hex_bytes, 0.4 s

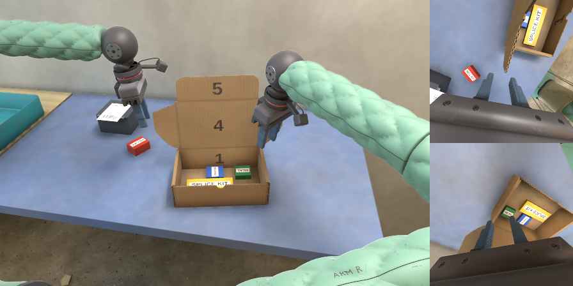R 119 514 742, -13 98 16, -73 2 -68, 35. L -210 483 812, 14 99 -1, 2 -1 -100, 35. Camera 1466, -2 57 82, 100 3 0

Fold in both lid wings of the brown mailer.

9B364A701744840491AF4800800800800800800AEB
